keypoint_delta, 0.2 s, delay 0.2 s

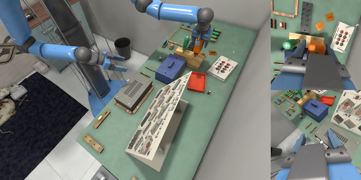R -124 589 567, 80 57 20, 24 0 -97, 76. L 341 600 715, 23 93 30, 80 0 -60, 66. Base. Camera 780, -8 83 55, 100 9 0

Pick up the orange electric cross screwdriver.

R500500500 L500501500471500522530500477 B500500500
